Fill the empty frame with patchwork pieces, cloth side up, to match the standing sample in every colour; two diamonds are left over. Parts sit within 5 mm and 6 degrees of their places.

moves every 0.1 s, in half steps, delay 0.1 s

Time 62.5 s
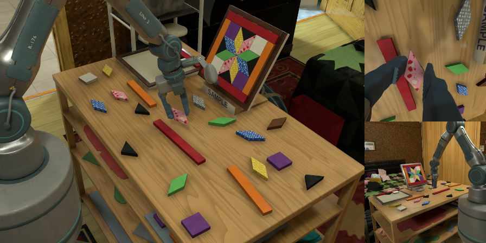C538 R502697519524597504595475517038e432564482

B517570501
B517567501
B516564500
B515560500
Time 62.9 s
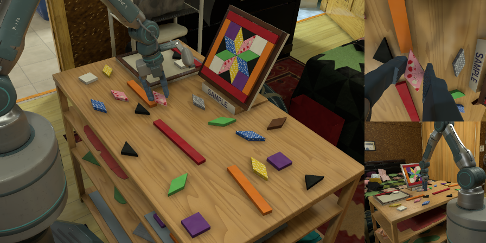C538 R485697544525597504595475517038e415564508

B514555501
B512549501
B511543500
B509537500
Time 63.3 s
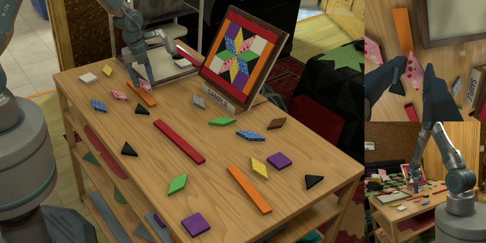C538 R471697565525597504595475517038e401564528

B507530500
B505522500
B504514500
hold
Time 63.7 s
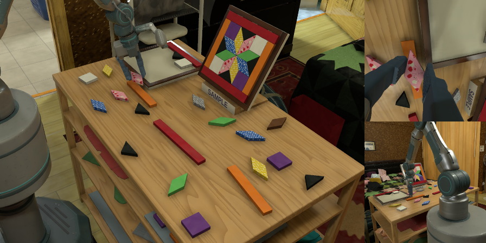C538 R463697576525597504595475517038e393564539

hold
hold
hold
hold
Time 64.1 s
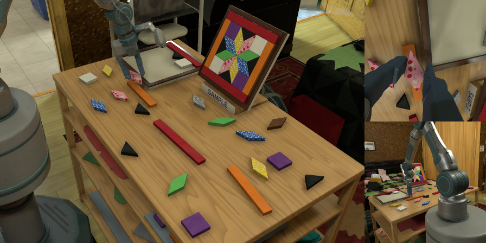C538 R462697577524597505595475517038e392564540

R501498507500496500500
R506498516500488500500
R520498538502472499500
R534500563502456499500
